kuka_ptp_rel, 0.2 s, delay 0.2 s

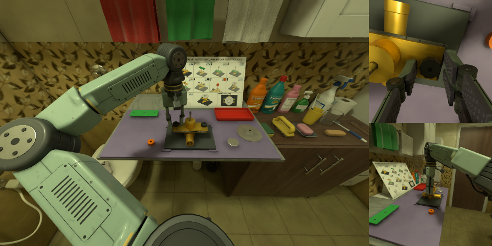R joints -69 108 66 109 64 105 118, 635 72 106, 0 0 -100, -26 96 0, 34. Torso joints 604. Base. Camera 241 6 438, 76 6 -65, 7 -100 0

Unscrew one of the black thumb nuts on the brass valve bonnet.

PTP_REL {A1 -0.17, A2 0.25, A3 -0.10, A4 0.10, A5 -0.29, A6 -0.14, A7 17.68}
